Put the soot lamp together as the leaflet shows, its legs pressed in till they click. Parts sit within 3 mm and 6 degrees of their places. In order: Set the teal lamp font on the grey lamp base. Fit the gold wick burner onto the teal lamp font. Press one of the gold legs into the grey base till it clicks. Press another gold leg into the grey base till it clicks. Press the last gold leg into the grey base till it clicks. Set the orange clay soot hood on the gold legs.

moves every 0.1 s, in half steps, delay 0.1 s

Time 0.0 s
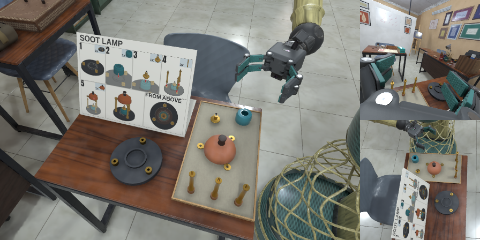C551 R545593352430508429430509571112e615536497

hold
R498512510505500495500
R493532527514498488472
R492548543523496484500
R494556554526496480500
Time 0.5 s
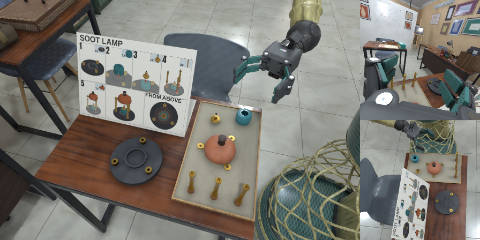C551 R544598356431516429429508570091e617533497

R496560556528496479500
R498564557529496477500e523422472
R501566559531496477500
R505566562531498477500
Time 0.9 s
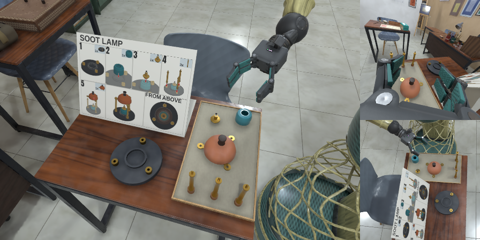C551 R543611369438540433428504569084e625521496

R509566565531498477500
R511568563531496477500
R525570551528496479500
R542572538526498480500
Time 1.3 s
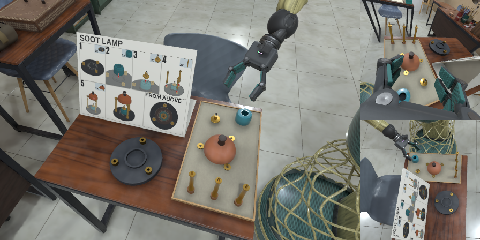C551 R546626383448563442426501567084e626508488

R543562522519500485500
R528544505
R515528497505500497500e472494477
R509516496e481494482
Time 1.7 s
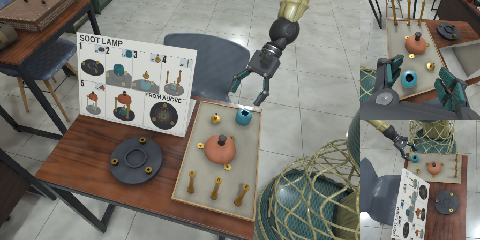C551 R553638386454572449426500567084e621502480

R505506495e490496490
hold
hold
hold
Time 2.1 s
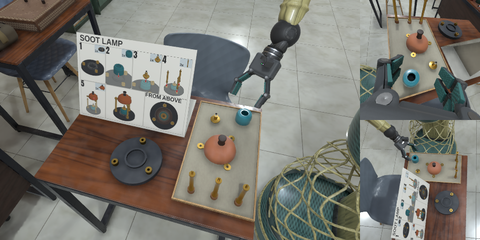C551 R554639386454573449426500567084e618501477

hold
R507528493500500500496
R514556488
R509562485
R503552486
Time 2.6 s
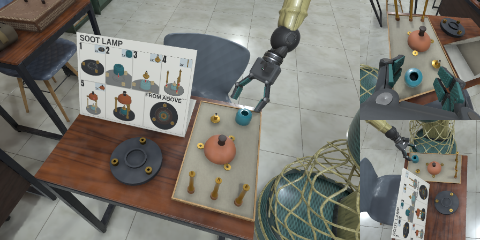C551 R556645385454573449426500567080e613505478

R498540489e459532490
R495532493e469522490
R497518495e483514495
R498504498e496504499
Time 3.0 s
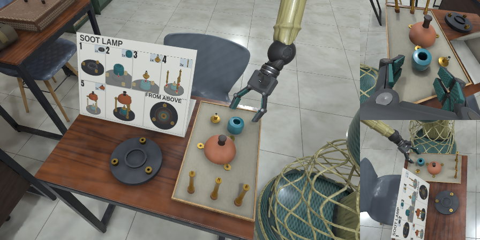C551 R556655382454573449425500567080e604513476

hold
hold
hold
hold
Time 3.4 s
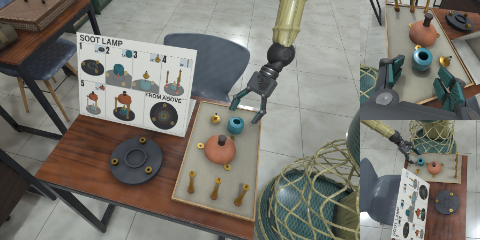C551 R555656382454573449426500567080e604514476

hold
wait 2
R488500486
R476500473
R471500468
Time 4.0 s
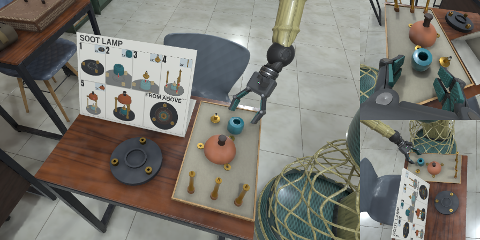C551 R555656381454573449426500567080e602514475

R474500467
R475500469
R477500471
R485498481
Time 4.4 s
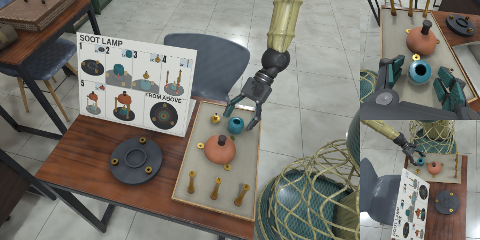C551 R549656374454573449426500567080e596514468

hold
hold
hold
R500500500500500500463
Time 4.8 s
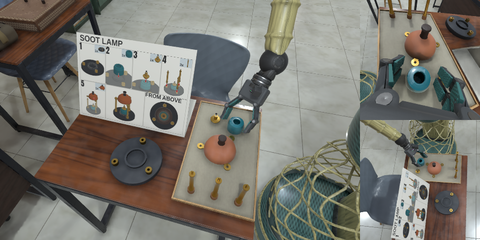C551 R547656372454573449426500567080e594514466

hold
hold
hold
hold
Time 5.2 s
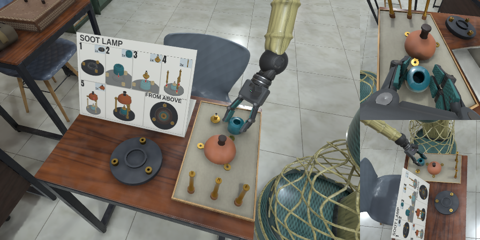C551 R547656372454573449426500567056e594514466

hold
Re501504506
Re507520526
Re515532541
Re516538544
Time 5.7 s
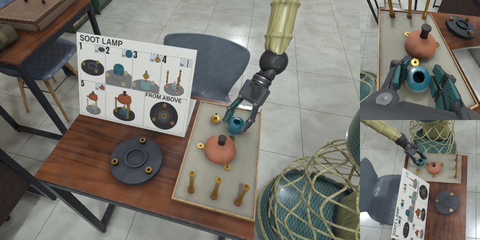C551 R547656372454573449426500567056e594515468

Re518540546
R500502500e516540544
Re518542544
Re519544542
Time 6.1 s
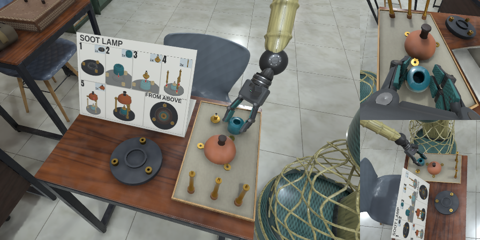C551 R547656372454573449425500567056e598523478

Re519544542
Re519546540
R500502500500500498500e519550538
Re519552538
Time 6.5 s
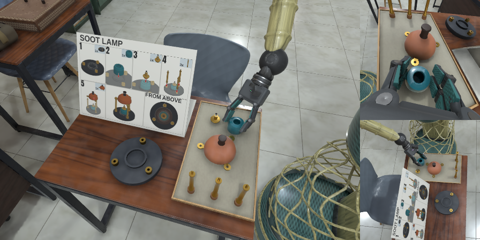C551 R547655372454573449425500567056e602533486

R500492500
R500480500e511492504
R481454491500504500500
R460430483500510500500
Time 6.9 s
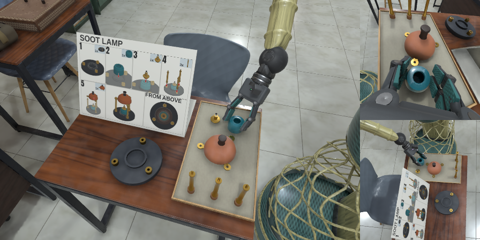C551 R547654372455573449426501567056e605537491

R440426475502516500500
R423432468502522500500
R413444464500524500500
R409452463500524502500
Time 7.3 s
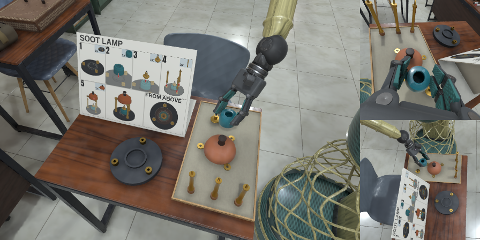C551 R534639367449574455434500575056e601522480

R405460464500524502500
R403466462500526502500
R404474460500526502500
R401484462500526502500e447494423
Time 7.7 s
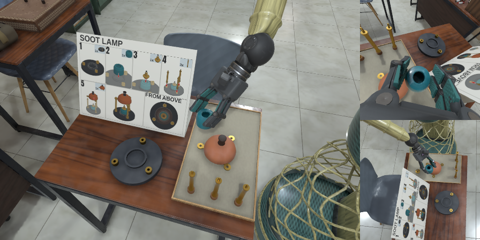C551 R513630359442574465449500586056e591516465

R399492461500524502500e445502421
R399498461500524502500
R401510462500524502500
R403522464500524502500
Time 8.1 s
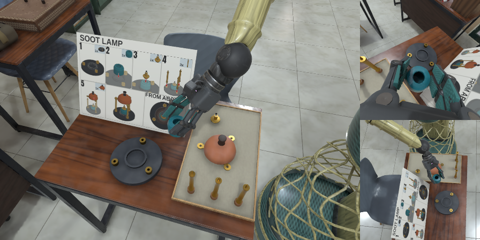C551 R491628350436574476466500594056e580515447

R407536465502524502500
R416546468502520500500
R443548477500514502500
R473540491
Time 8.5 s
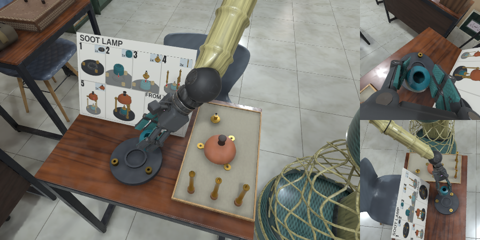C551 R471635342434574488482500598056e567525430

R492528501500502502500
R497514504
R500508500
hold
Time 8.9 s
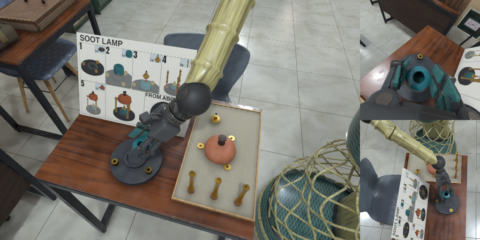C551 R467641341433573490485500599056e564531428

hold
hold
hold
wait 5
R484510501
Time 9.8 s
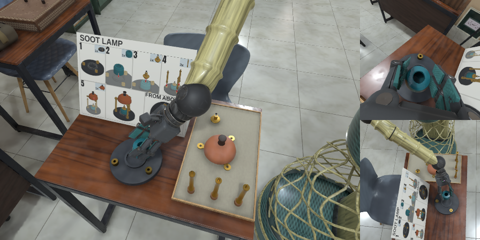C551 R467642341433573490485500599056e564531428

R469522501
R467528500
R475524502
R486522501
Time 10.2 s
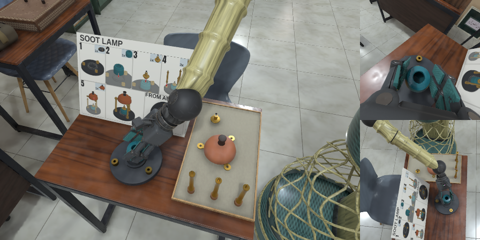C551 R461647341433573490485500599056e561536426

R492520501e492514490
R496518499
R500514500
R502518500
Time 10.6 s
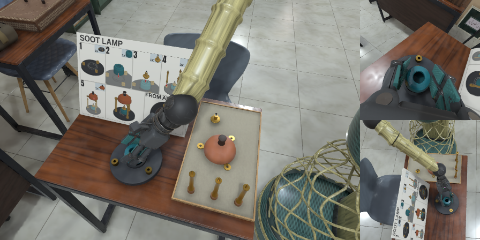C551 R460651341433573490485500599056e560539424

R500520500
R500512500
R500506500
hold
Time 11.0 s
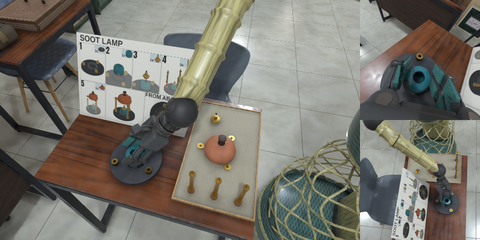C551 R460654341432573490485500599056e559541425

hold
R500506500500500500522
hold
hold
hold
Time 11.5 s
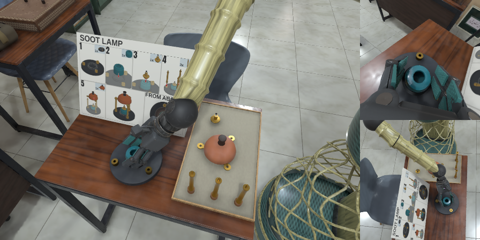C551 R460654341433573490485500599077e559542425

hold
hold
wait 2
R520470502
R542442504500502500500
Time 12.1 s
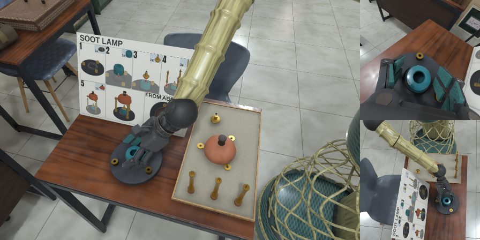C551 R460654341432573490485500599078e559542425

R568440508
R587458512500502500500
R599478516500504500500
R604490523500504500492
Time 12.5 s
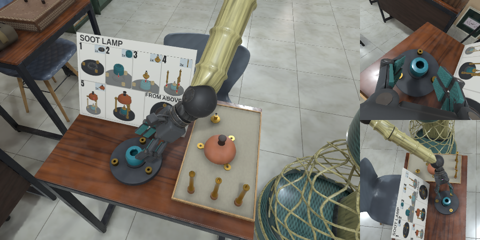C551 R473643343432573491486500599078e565532432

R602496529e530476546
R599496536500502498500
R596496544500504498500
R593498549500504500500
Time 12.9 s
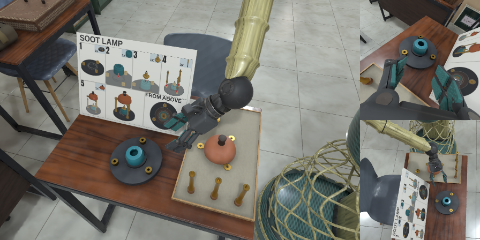C551 R496642349432573492488500599070e571526443

R589498557500504500500
R586498563
R581496568500504500500e549486564
R576498575
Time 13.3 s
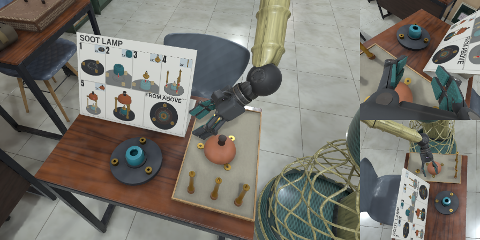C551 R515641361431572493491500600070e580525457

R569504578
R559512578502504498500
R535520553
R512526525
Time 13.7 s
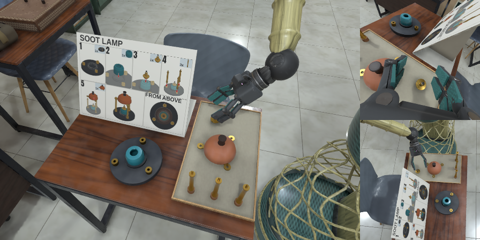C551 R530641378431572495493500600070e592524472

R500522510
R501512506
R502504502
hold
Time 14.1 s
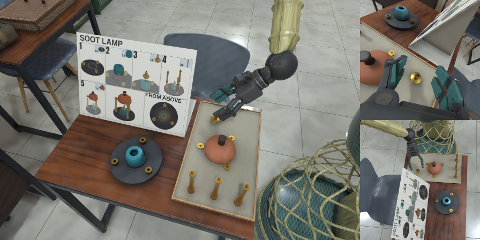C551 R532645382431572496494500600070e593528475

hold
R500500500
hold
hold
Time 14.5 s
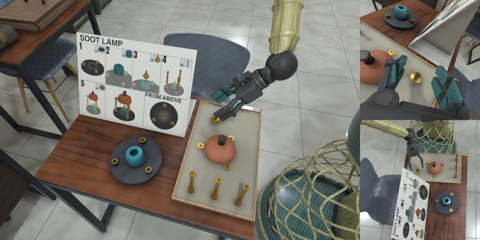C551 R532646382431573496494500600070e593528475

hold
R494522501498500502470
R487542502
R486544501500500500500
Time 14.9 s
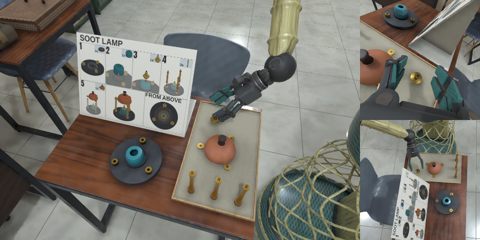C551 R531649382431572495494501600060e592530476

R488532498
R496518497
hold
hold
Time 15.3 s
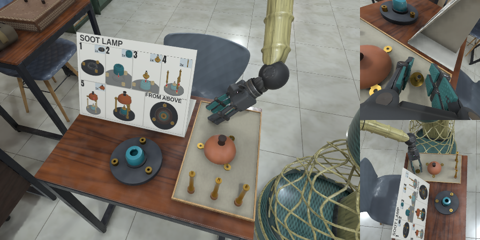C551 R529655382431572496494500600040e589537476

hold
R500498500500500500460
hold
R500500500
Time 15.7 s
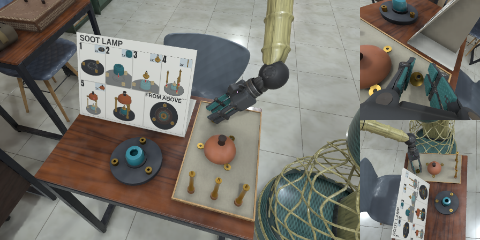C551 R529655382431572495494500600024e589537476

hold
hold
hold
R500488500e503484494
R497474495
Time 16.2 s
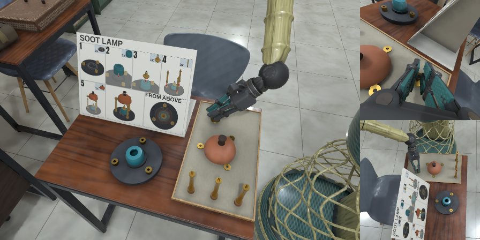C551 R529655382431572495494500600012e589537476

R484458477
R467448455500498500500
R453456436
R442470426500498500500
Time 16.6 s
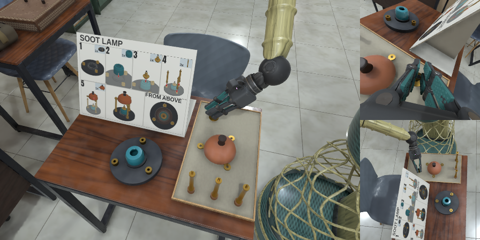C551 R525647377431572495493500600012e588529471

R436478427500496500500e456484427
R431478431e462482430
R428478438e466488439
R423478441500496502500e470490442
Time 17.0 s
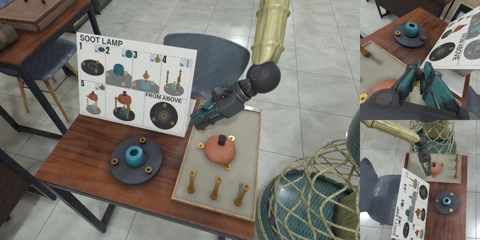C551 R512641362431572494491500600012e579524455

R418478448
R415478452500496500500
R412478458
R411478465500498502500
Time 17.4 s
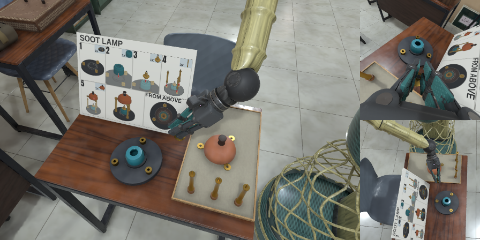C551 R494637350432572493489500599012e573522442

R409478473500498502500
R406482479500496502500
R405490485
R414502490500498500500e477520461
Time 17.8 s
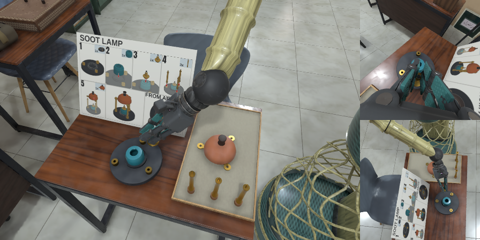C551 R474632343431572491487500599012e568523431

R444514496e482522476
R474522499e487522492
R491520502e492518499
R497512504e496510501
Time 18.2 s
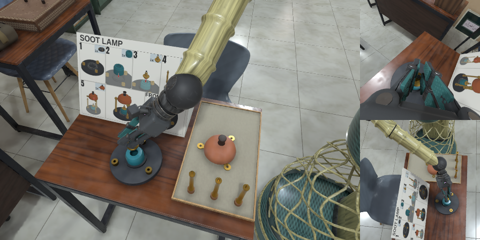C551 R461635341432572491486500599012e564528425

R500506502e500504502
hold
R500500500
hold
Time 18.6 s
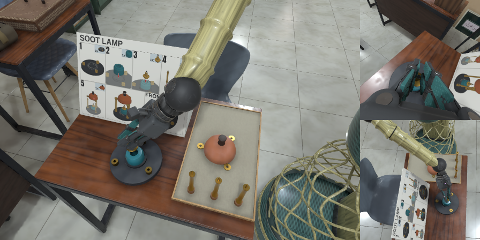C551 R460636341431572491486500599012e563529425

hold
R500514500
R500528500
R500526500
R500516500
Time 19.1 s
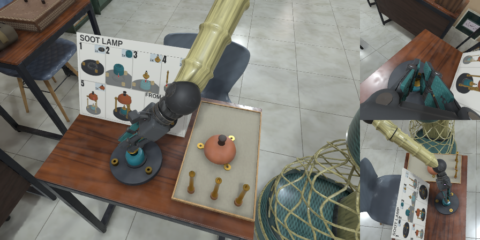C551 R460640341432572491486500599012e563532425

R500516500
R500522500
R500518500
hold
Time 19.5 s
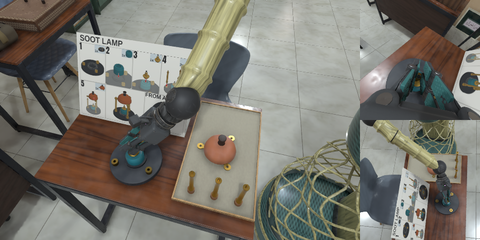C551 R460645341432572491487500599012e561535425

hold
hold
R500500500500500500532
hold
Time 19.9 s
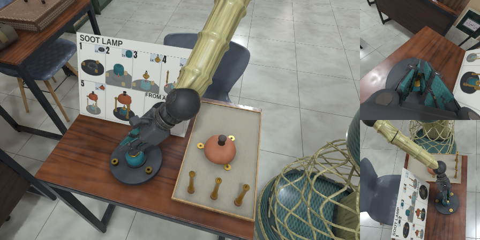C551 R460645341431572491487500599012e561536425

hold
hold
hold
hold
R522472502500496500500
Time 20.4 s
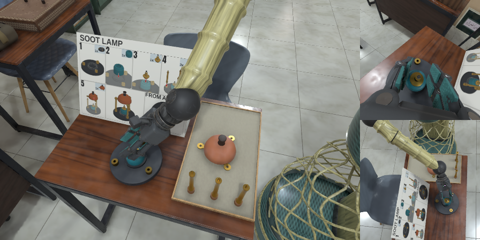C551 R460645341431572491487500599044e561536425

R546448504500494500500
R572450509500488502500
R590470508500482500500
R598486508498480500500
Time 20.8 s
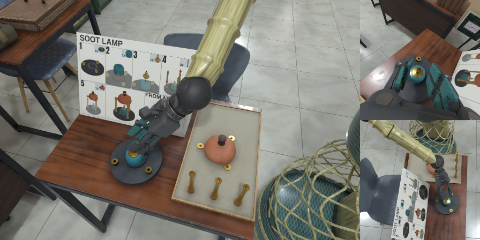C551 R469637342431572487482500598044e566528432

R603496503498478500518e534480557
R606502497500476500500e531486552
R605504491500476500500
R602504486500478498500
